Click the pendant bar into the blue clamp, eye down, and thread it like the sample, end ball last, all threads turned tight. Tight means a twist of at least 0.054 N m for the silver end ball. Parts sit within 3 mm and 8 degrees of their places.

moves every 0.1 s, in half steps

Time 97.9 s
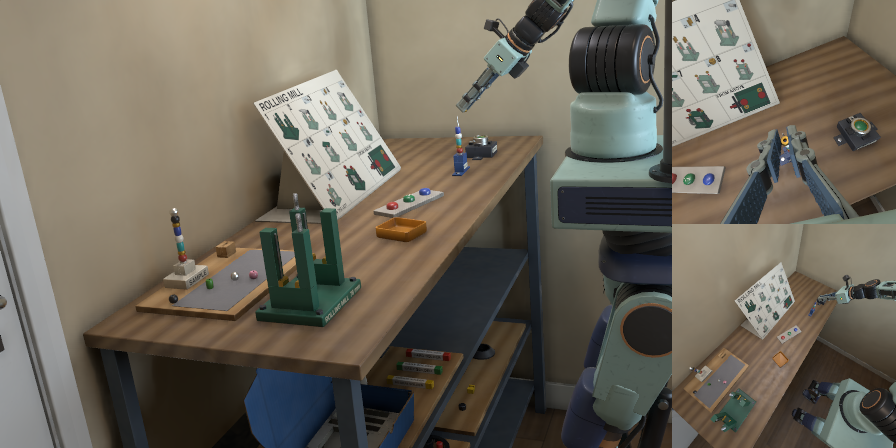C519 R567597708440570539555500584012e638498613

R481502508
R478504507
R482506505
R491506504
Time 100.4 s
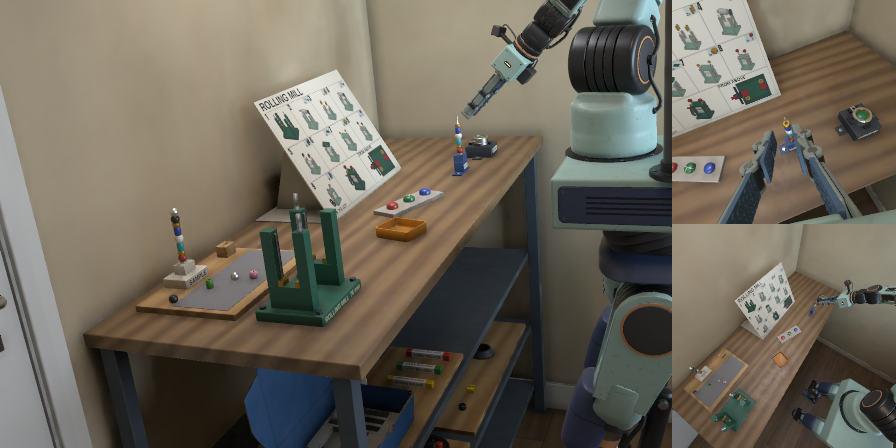C519 R570599702440570539554499584025e642498610

R449490431499472498500e503490486
R427496426499468498500
R424496426499468498500
R424496423499466498500
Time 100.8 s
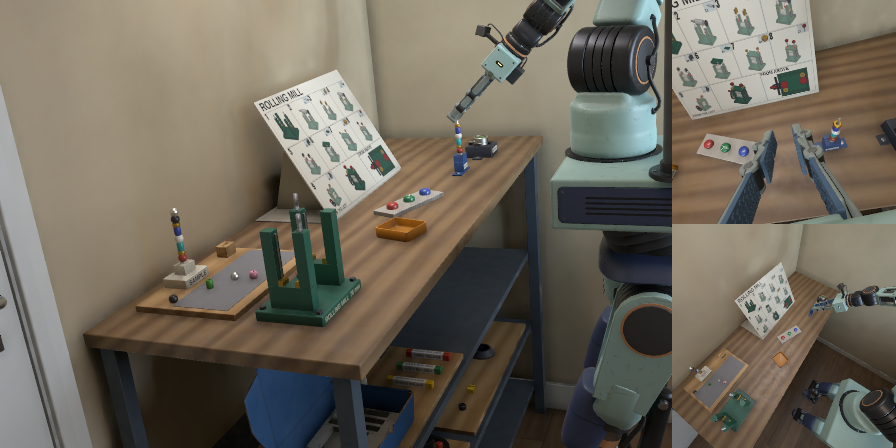C519 R556597686434571524534499594025e641496608

R425496425500468500500
R424498426500468500500
R425498425499468498500e477500516
R424496426499468498500e475500517
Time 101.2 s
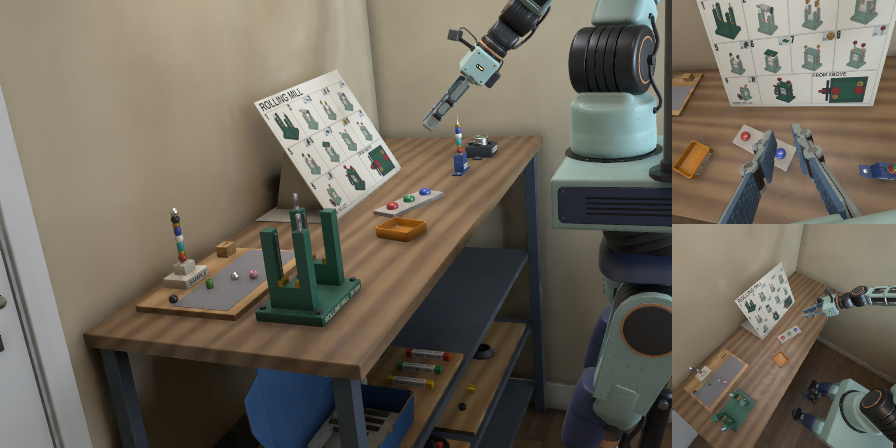C519 R540596669430571508510499600025e636494610

R425496425500468500500e469500518
R425498425500466500500e463502520
R425500425500468500500e460504522
R424500426500468500500e456506525
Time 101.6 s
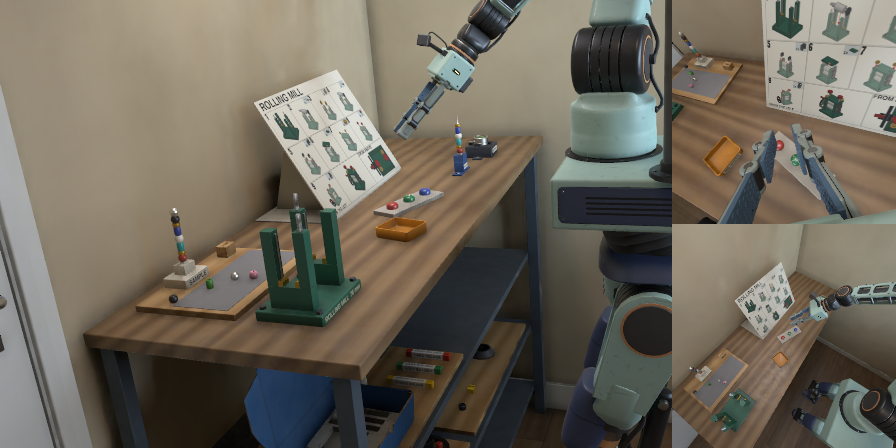C519 R523596652431572491485498599025e628494614

R425502425499468498500e451506528
R425504425499468498500e446508527
R424504423500468500500e443512526
R424506426500472500500e441512523
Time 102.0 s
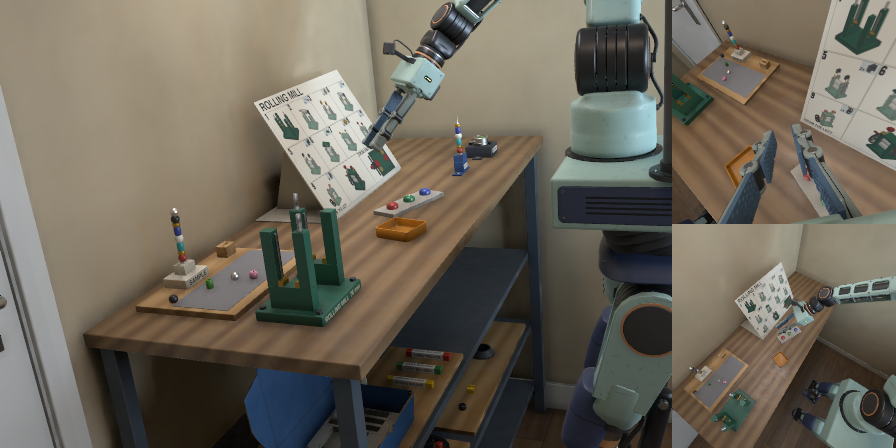C519 R507597636436572474461499592025e616496620

R427506426500476500500e438510520
R425510425500486500500e437504511
R424510426e437500503
R425510428500500500500e437498499
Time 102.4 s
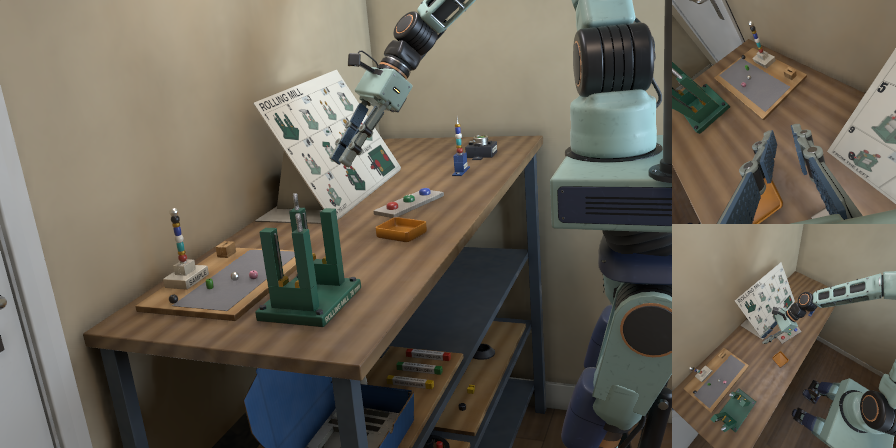C519 R490599619440573467451499587025e602497623

R425512425e432500495
R427514426502500499500e430502492
R428514428
R426516429
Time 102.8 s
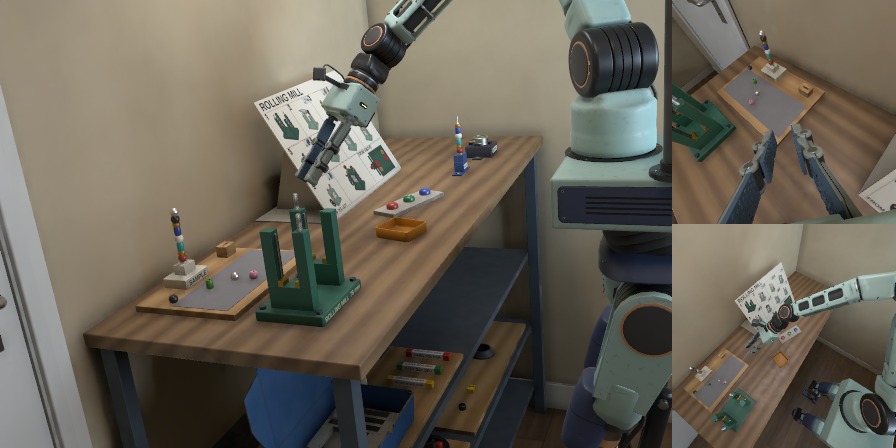C519 R474602603441574467450499587025e586497621

R426518429500500500500
R425518428
R427520426
R427520426
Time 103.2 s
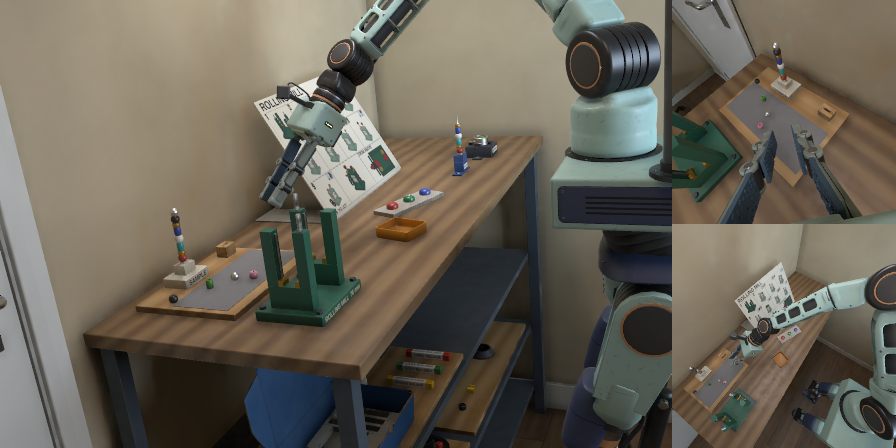C519 R457606587441574466450500587025e567500616

R427520431500500500500
R426522429
R426524429
R428524428502500499500
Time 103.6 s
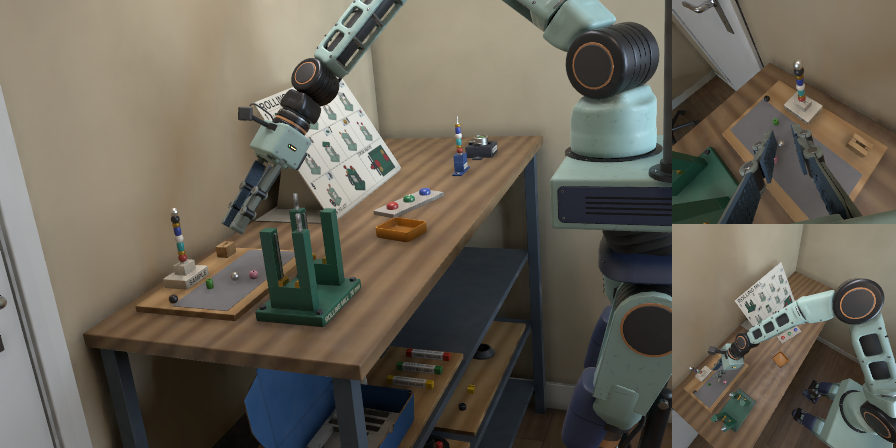C519 R441611571442574466450500586025e550504607

R426526429
R428528433
R432530437
R444530453500500500500
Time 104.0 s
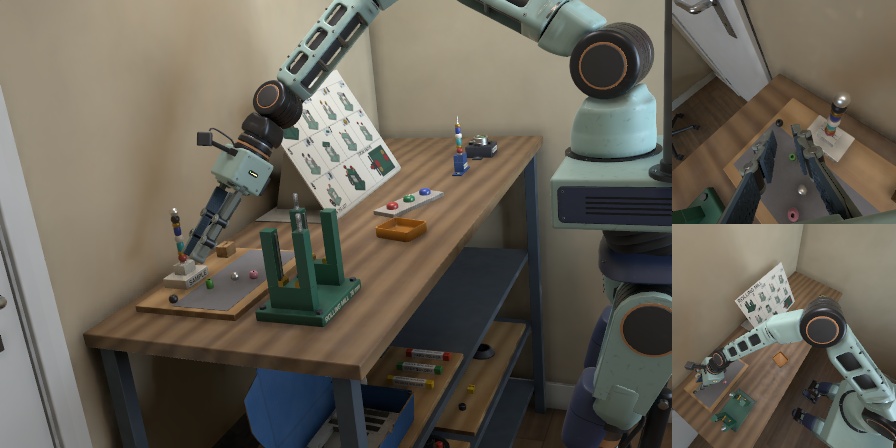C519 R425618556443575466449500586025e534511593

R462528468
R481516486
hold
hold
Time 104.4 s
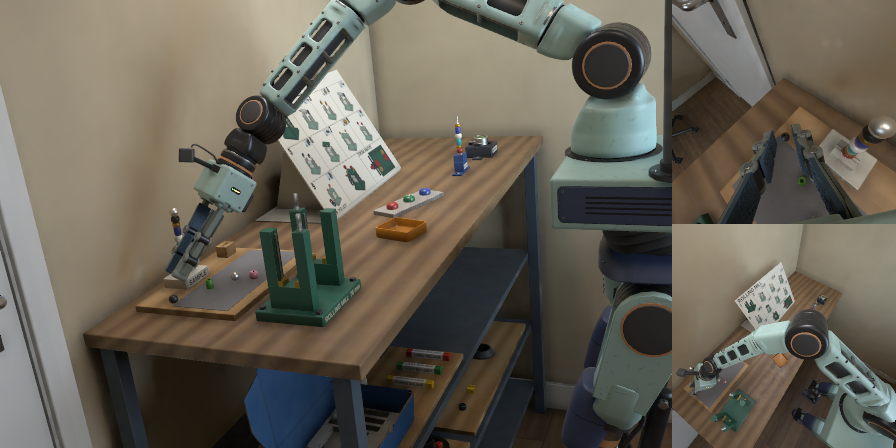C519 R420622551443575466449500586025e529516589

hold
R491512494e492514498
R481524486e482526491
R483530485e482528491
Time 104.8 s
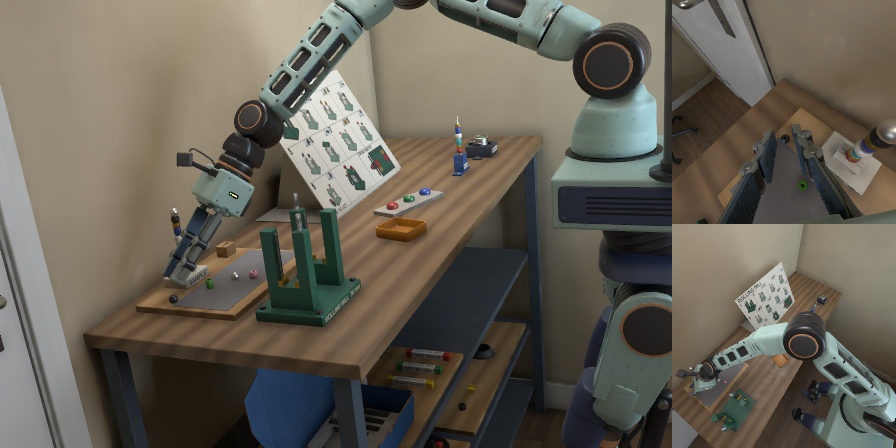C519 R418624550443575466449500586025e527518588

R489526491e487522494
R495522496e490518499
R497520499e494514502
R500512500e497510502
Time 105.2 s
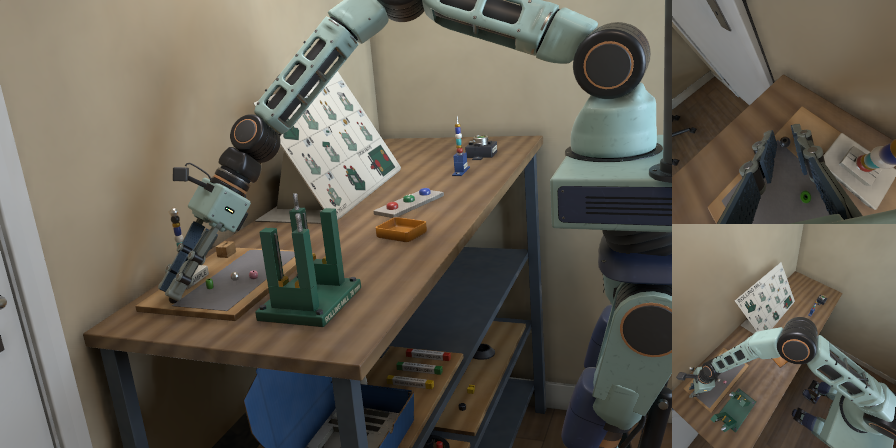C519 R416629549443575466449500586025e525523587

Re499504503
hold
hold
R500502500502500499485
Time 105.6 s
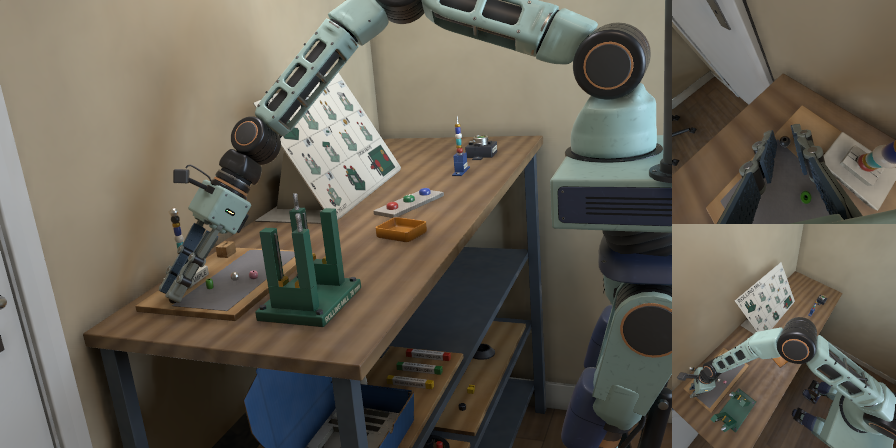C519 R417630549443575466449500586025e525523588

hold
R500498500500500500500
hold
R500500500
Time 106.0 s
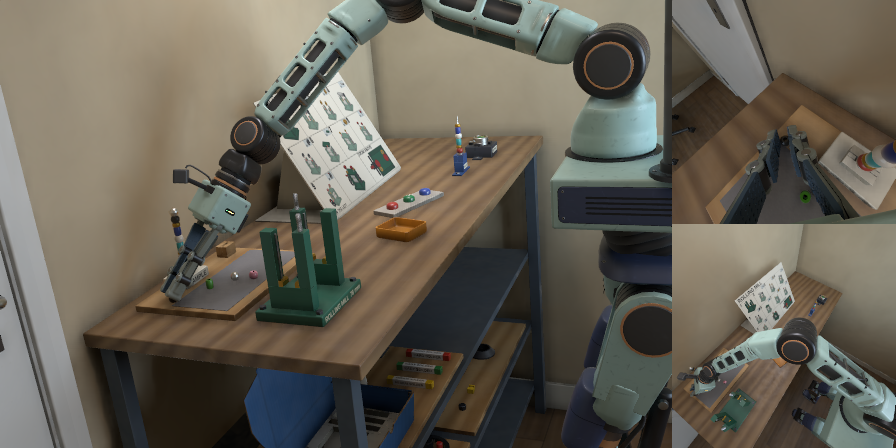C519 R417630549443575467449500586014e524523587

hold
hold
hold
R508474504
R518450512
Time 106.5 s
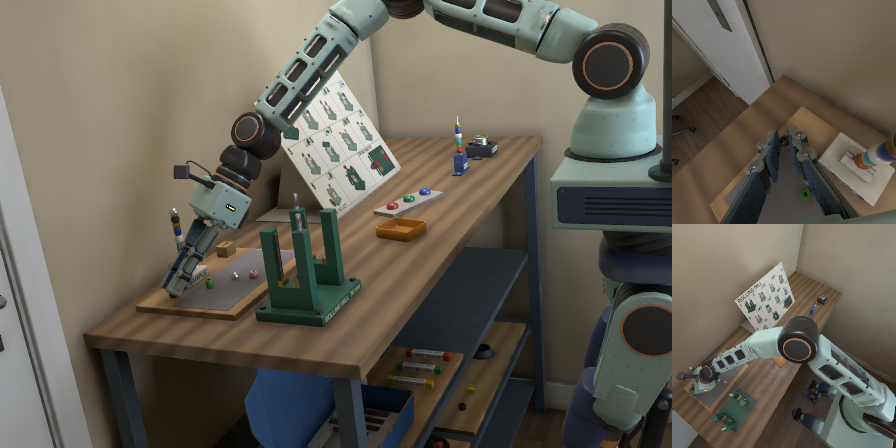C519 R418626550443575467449500586014e525521588

R532442527500502500500
R546452539
R558464558499504498500
R570470571499508498500
